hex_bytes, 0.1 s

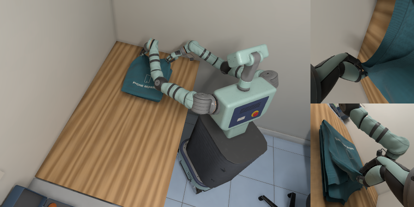R 162 1145 1136, -41 91 3, -86 -38 -33, 1, tips 14 35 103, 17 48 105, 4 49 105. L -48 1145 1199, -56 83 -10, -8 -17 -98, 0, tips 13 -38 103, 19 -48 105, 4 -42 103. Base. Camera 2061, 4 83 55, 100 -5 0

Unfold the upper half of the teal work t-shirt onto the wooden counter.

85F89278284B8147BDFFF8008008008008008008008008007A08B47A98358007DDFFF800800800800800800800800800800800800
